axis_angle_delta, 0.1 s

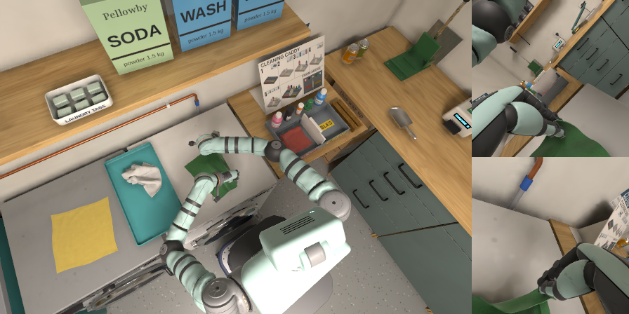R 612 -107 94, 0 0 -100, 52 -85 0, 0, tips 11 33 105, 18 37 104, 3 42 106. L 401 -88 95, -4 -36 -93, 9 93 -37, 0, tips 13 -31 107, 19 -41 105, 3 -40 107. Base. Camera 130 175 1234, 29 -26 -92, -59 -81 4

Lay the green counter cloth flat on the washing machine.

right position: 0.0 -1.4 -1.0; thumb: 0.3 1.1 -0.4; index: -0.1 -0.5 -0.3; middle: 0.1 -0.5 -0.3
left position: -0.1 -1.4 -1.0; rotation: 1.00 -0.07 0.06 3.8; gripper: 0.1; thumb: 0.1 -2.0 -0.6; index: -0.2 0.9 -0.4; middle: 0.1 0.6 -0.4
base: 0.0 0.0 0.0
